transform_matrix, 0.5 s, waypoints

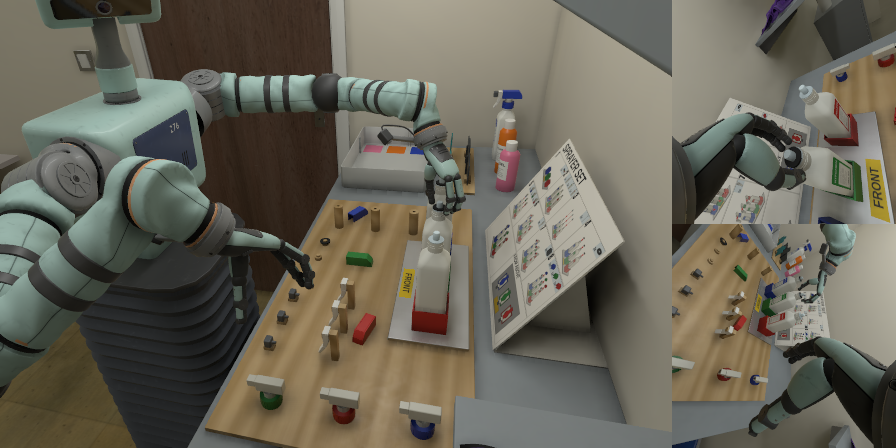R 430 -322 271, 28 -20 -94, 57 82 0, 81, tips 13 -10 103, 20 89 104, 6 90 105. L 625 50 222, 0 -1 -100, -71 70 -1, 36, tips 13 -15 104, 20 -64 105, 6 -64 106. Base. Camera 635 -724 647, -24 82 -52, 97 24 -5
right matrix: -0.770 0.574 0.278 0.430 0.538 0.819 -0.200 -0.322 -0.342 -0.005 -0.940 0.271; gripper: 0.081; thumb: 0.013 -0.010 0.103; index: 0.020 0.089 0.104; middle: 0.006 0.090 0.105
left matrix: -0.705 -0.709 0.002 0.625 -0.709 0.705 -0.009 0.050 0.005 -0.008 -1.000 0.222; gripper: 0.036; thumb: 0.013 -0.015 0.104; index: 0.020 -0.064 0.105; middle: 0.006 -0.064 0.106
base: 0.000 0.000 0.000

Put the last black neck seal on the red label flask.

left matrix: -0.705 -0.709 0.003 0.625 -0.709 0.705 -0.009 0.050 0.005 -0.008 -1.000 0.229; gripper: 0.037; middle: 0.006 -0.064 0.105
